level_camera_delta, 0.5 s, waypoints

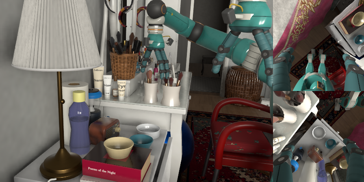R 71 173 1009, 0 100 0, 53 0 -85, 126, tips 0 -75 146, 12 74 147, -12 74 147. L 236 92 565, 0 100 0, -53 0 85, 126, tips 0 75 145, 12 -74 147, -12 -74 147. Camera 1094, 1 24 97, 100 -3 0

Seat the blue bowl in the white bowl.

R493518479500500500480t500513500i500487500m500487500
